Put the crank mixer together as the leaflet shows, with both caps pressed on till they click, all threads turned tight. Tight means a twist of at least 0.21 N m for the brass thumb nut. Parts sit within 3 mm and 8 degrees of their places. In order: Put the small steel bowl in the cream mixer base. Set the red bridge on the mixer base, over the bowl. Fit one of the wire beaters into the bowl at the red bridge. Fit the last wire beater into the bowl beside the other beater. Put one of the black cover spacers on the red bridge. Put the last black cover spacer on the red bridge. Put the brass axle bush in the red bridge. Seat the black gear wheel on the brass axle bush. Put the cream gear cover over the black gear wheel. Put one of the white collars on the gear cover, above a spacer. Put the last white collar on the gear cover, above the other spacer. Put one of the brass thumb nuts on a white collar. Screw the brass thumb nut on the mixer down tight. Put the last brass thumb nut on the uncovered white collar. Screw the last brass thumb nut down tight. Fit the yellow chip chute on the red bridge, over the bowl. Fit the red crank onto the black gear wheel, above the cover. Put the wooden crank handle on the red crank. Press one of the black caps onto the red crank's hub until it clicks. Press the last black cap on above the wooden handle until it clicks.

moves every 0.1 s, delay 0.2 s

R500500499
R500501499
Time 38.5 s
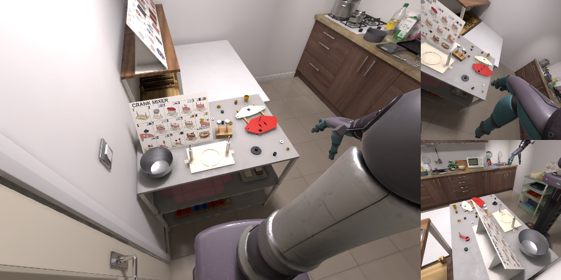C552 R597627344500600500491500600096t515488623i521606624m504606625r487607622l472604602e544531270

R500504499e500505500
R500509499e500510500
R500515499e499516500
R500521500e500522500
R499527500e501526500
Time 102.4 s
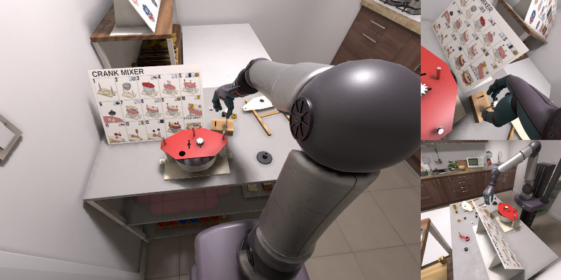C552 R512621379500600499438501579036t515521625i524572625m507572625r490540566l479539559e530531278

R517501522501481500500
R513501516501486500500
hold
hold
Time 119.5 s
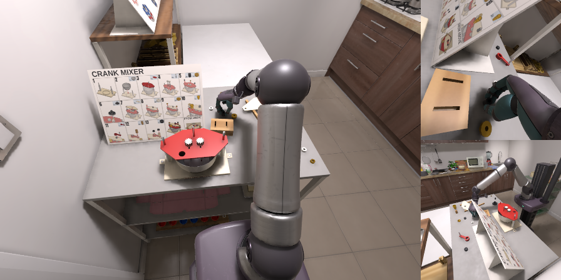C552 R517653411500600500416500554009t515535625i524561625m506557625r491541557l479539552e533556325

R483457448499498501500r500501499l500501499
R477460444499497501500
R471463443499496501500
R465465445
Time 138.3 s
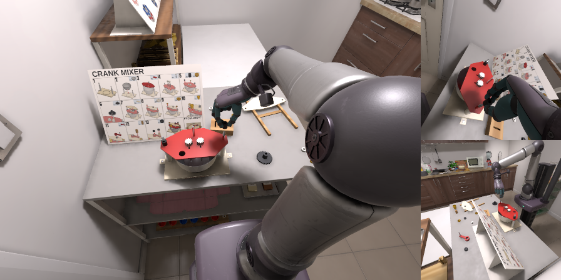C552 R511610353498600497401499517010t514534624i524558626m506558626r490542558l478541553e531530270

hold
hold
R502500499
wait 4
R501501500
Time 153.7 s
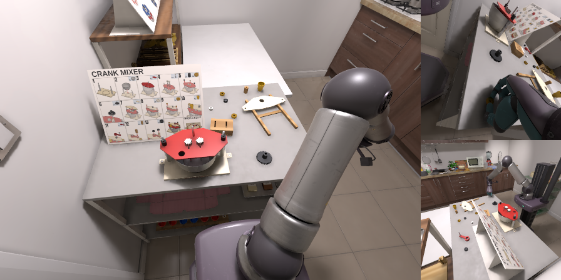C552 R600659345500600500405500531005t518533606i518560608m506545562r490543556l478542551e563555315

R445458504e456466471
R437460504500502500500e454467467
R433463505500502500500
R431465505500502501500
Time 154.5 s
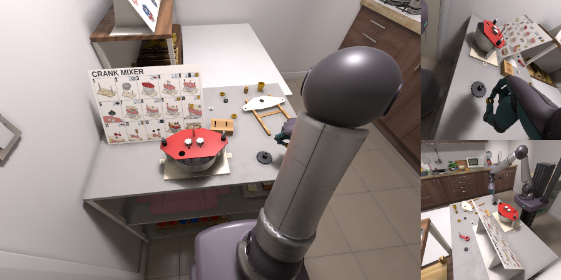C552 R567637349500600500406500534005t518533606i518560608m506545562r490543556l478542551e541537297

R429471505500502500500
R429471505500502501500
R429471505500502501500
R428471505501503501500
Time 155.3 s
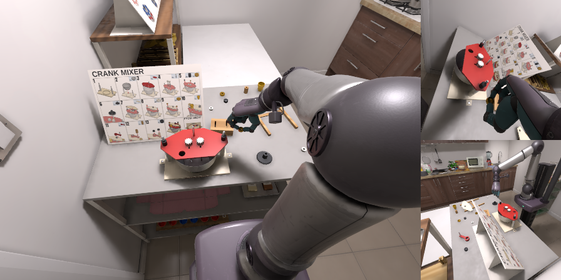C552 R523619354501600500408500538005t518533606i518560608m506545562r490543556l478542551e531530270

R425490504500503501500
R428494504
R439497503
R453498502501501501500
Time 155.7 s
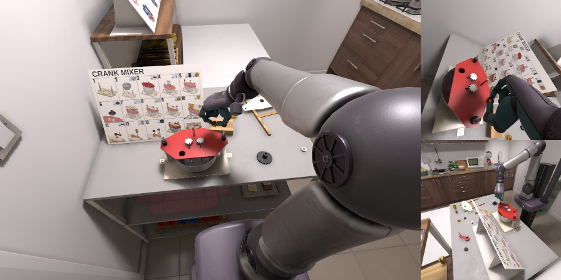C552 R499615356501600500409501540005t518533606i518560608m506545562r490543556l478542551e531530267

R471498501
R485498500
hold
hold
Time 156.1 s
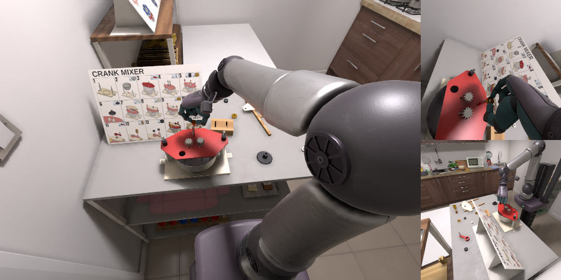C552 R485614357500600500409500541005t518533606i518560608m506545562r490543556l478542551e530530269

hold
R501500499
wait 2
R502500499
R503500499
hold
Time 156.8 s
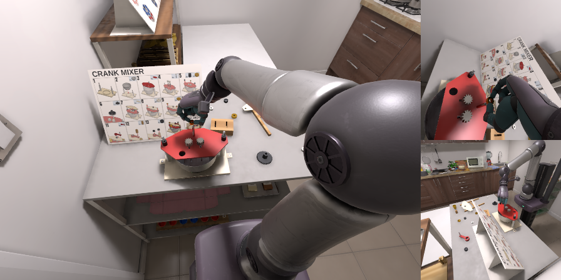C552 R484614357500600500409500542005t518533606i518560608m506545562r490543556l478542551e530530269

hold
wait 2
R501500500
R501503500
R501505500
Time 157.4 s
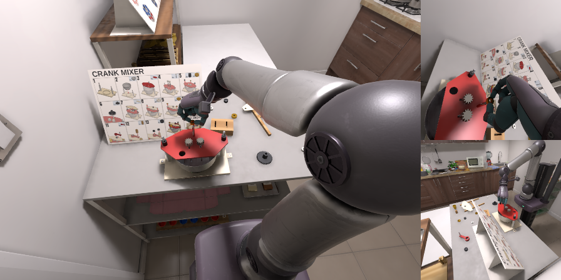C552 R484615357500600500409500542005t518533606i518560608m506545562r490543556l478542551e530530269

R501506500
R501507501
R502507501
R502507501
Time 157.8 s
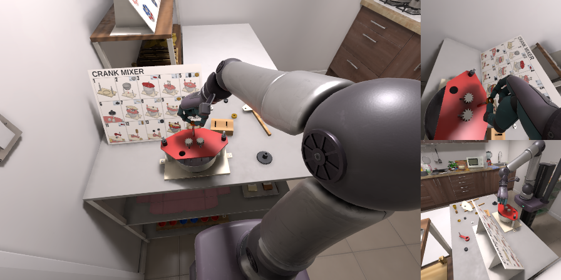C552 R484616358500600500409500541005t518533606i518560608m506545562r490543556l478542551e530530270

R502507500
R501507500t501503499
R501507500
R501507500
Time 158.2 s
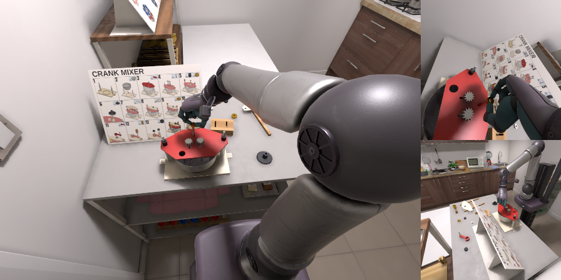C552 R485619358500600500409500542005t518533606i518560608m506545562r490543556l478542551e529530271

R501507499
R501507499
R501507499
R501507499
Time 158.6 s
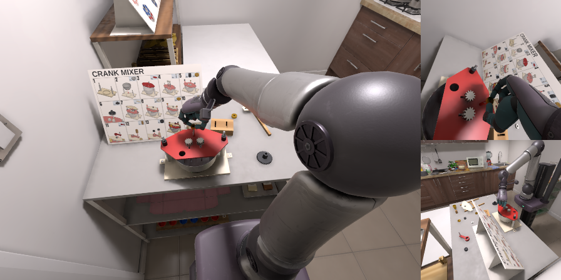C552 R485621358500600500409500541006t519532606i518560608m506545562r490543556l478542551e529531272

R501507499
R501507499
R501506499
R501506499
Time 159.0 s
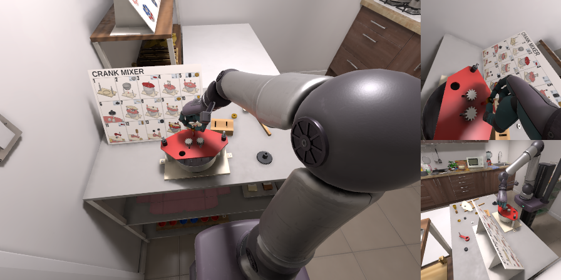C552 R485623358500600500409500542006t519532606i518560608m506545562r490543556l478542551e529531273

R501506499
R501507499
R501507499
R501507499
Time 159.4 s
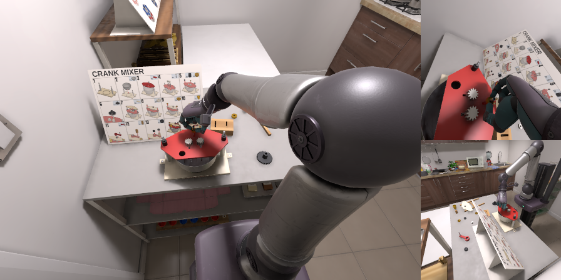C552 R485625358500600500409500542006t519532606i518560608m506545562r490543556l478542551e528531274

R501507499
R501507499
R501507499
R501507500
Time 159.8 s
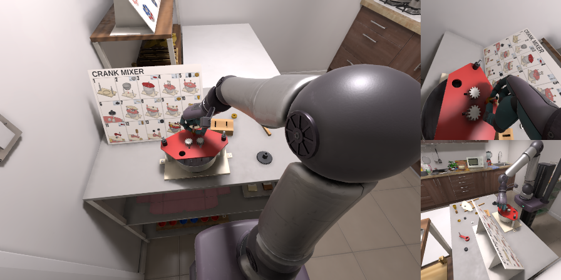C552 R485628358500600500409500542006t519532606i518560608m506545562r490543556l478542551e528531276

R501507499
R501507499
R501507499
R501505499t500502499i500497499
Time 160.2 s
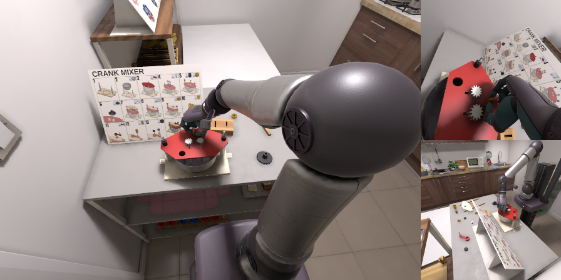C552 R485630358500600500409500542006t519532606i518560608m506545562r490543556l478542551e528531277

Rt501500500i500499500
R501501499t500497501i500502500
Rt500495500i500504499
Rt499495501i499505500
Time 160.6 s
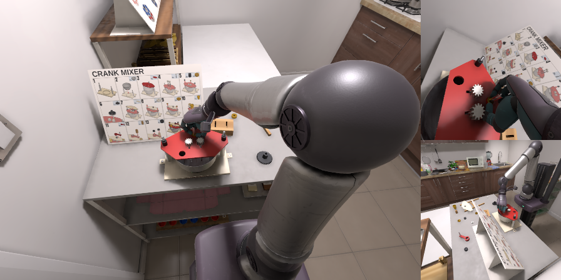C552 R485632358500600500409500542006t519532607i518561608m506545562r490543556l478542551e527531278

Rt499497499m500500501
Rm500499505r500499502l500500503
Rt499500499i500501500m500499506r500498506l501498505
Rm500500506r500498504l501497505
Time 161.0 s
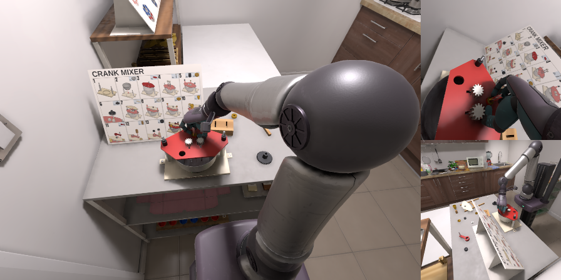C552 R485632358500600500409500542014t518527607i517566608m506545563r490543556l478542551e527531278

Rm500500506r500498506l501498505
Rm500500505r500499505l500500503
Rm500499504l500500502
Rl500500502
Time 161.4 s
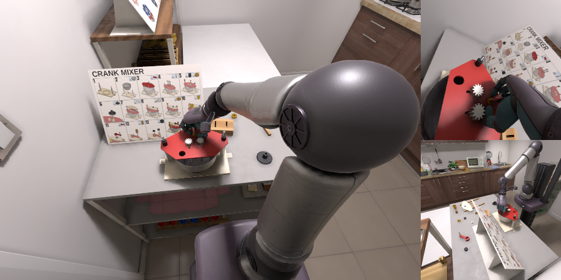C552 R485632358500600500409500542014t518527606i517566608m506544571r490540562l479539557e527531278

Rr500500501
Rm500500501r500500501
hold
R501498499
R501488499
R501477499
R501465500
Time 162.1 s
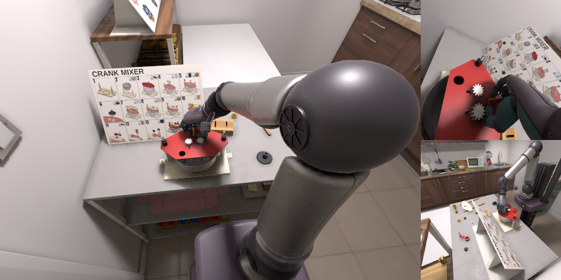C552 R485632358500600500409500542013t518527606i517566608m506543574r490540566l478539560e527531278

R504459499
R513463499
R526471497
R542478495
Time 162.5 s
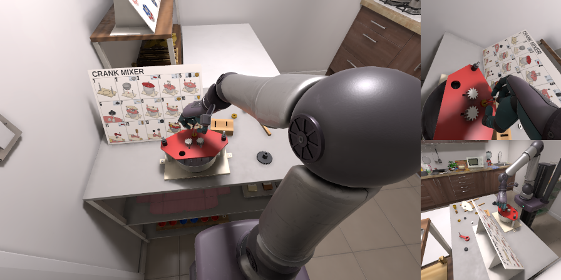C552 R485624358500600501409500541013t518527606i517566608m506543574r490540566l478539560e529531274

R552482494
R551486493
R542489494
R527494496
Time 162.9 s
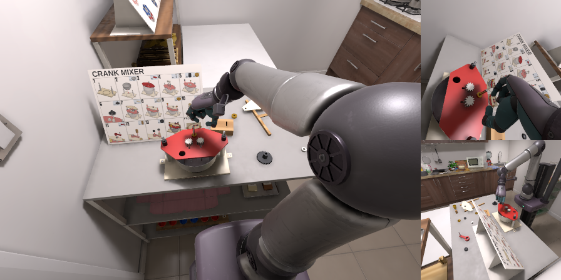C552 R495615357500600501409499542013t518527606i517566608m506543574r490540566l478539560e531530268

hold
hold
R502499499
hold
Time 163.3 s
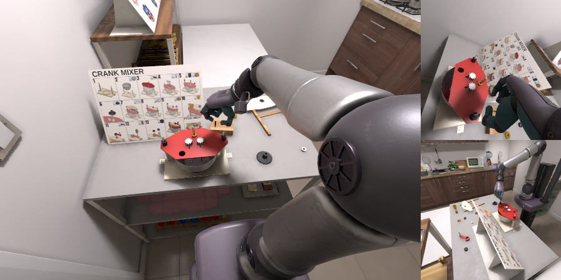C552 R505613356500600501409499542013t518527606i517566608m506543574r490540566l478539560e532530265

hold
hold
hold
hold
R500499499
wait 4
Rt500498504i499504506m500500504
Rt500488514i498516515m499505523
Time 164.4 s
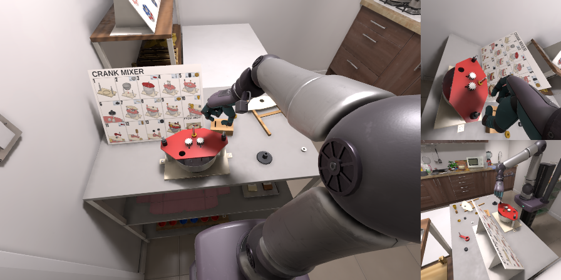C552 R505613355500600500409500542013t518527606i517566608m506543574r490540566l478539560e532530265

Rt500475518i500530516m498528544
Rt499467513i506532509m498552544
Rt500473504i507520502m500556528
Rt498485499i506507500m503533508
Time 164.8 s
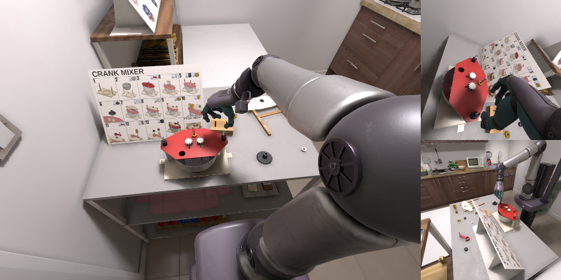C552 R505613355500600500409500542048t518510623i516590625m504556609r490540566l478539560e532530265

Rt498493498i503504499m502518500
Rt498497499
hold
hold
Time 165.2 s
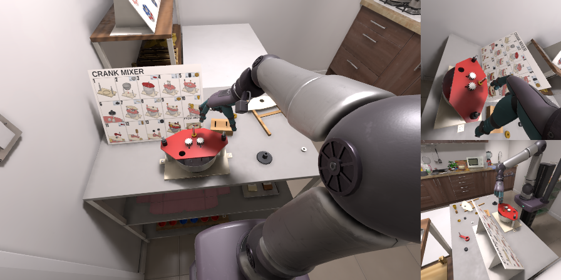C552 R505613355500600500409500542096t516488623i523604625m506603625r490540566l478539560e532530265

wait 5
R506502501t500513501i500487501m500491500
R512505502t500517501i500483501m500488500
R520508503500501500500i500485501m500488500
R526511504t500512500i500487500m500488500
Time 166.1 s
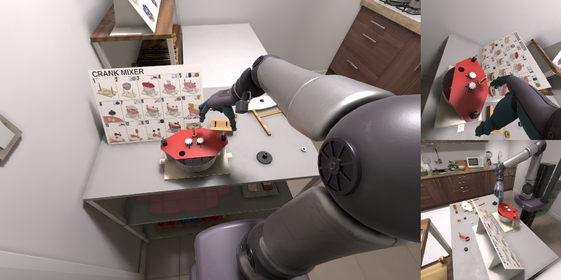C552 R506613356500600501409500541091t515494624i524599625m506602625r490540566l478539560e532530265

R532513504t500514500i500486500m500488500
R535515505t500515500i500488500m500488500
R537517504t500513500i500488500m500488500
R537517503t500510500i500495500m500488500
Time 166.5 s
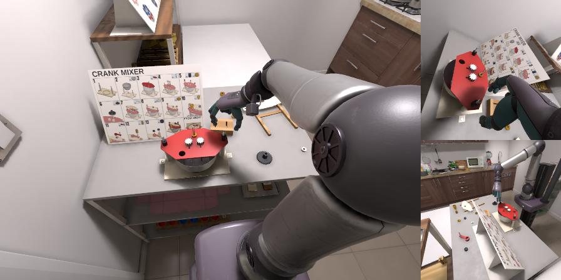C552 R514616357500600501409500542056t515512624i524580625m506586625r490540566l478539560e531530267

R537519501t500501500i500496500m500488500
R535520498t500502500i500497500m500495500
R534521494t500498500i500500501m501500500
R533522492t500505500i500498500m500500499r500500499l501500499
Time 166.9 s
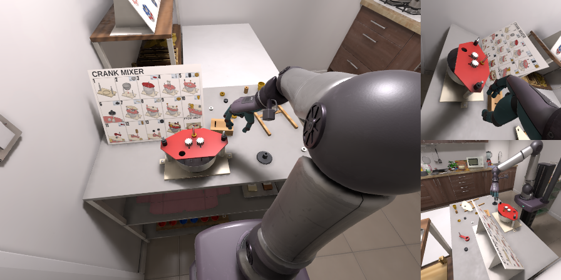C552 R525622358500600500409500542035t515522624i524572625m506572625r490540566l478539560e531531273

R533522491t500503500m500498500r500501500l501500500e500503517
R533523490i500497499r500500499
R533523490499499499500i500499500r500500501
R533523490t500504499i500498500r500499500
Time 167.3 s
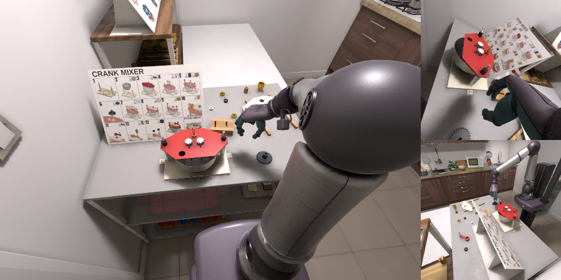C552 R535629355500600500409499542031t515524624i524570625m506571625r490540566l479539559e532531278

R533522490t499500500i500500501
R532522490t500499500
R529520490i500501500
R526518491t500499500r500501500
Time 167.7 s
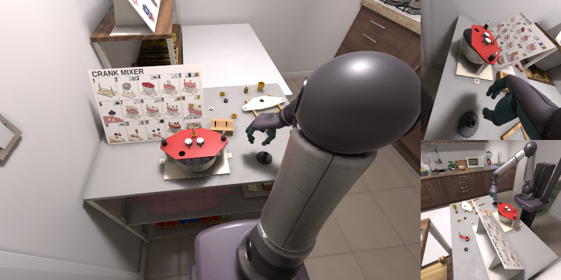C552 R545636352500600500409500542028t515526624i524569626m506570625r490540566l479539559e533533284

R520514493500499500500
R515510495
R509506497
hold
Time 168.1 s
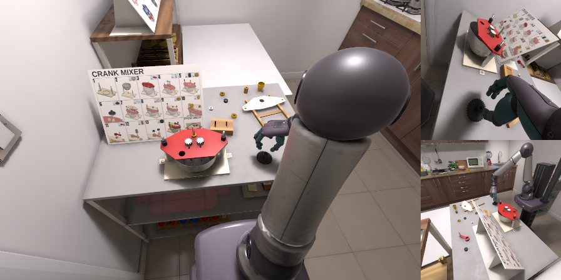C552 R553642350500600500409500541030t515524624i524569625m506570625r490540566l479539559e536534290

hold
hold
hold
R500506499
R500513500501500500500
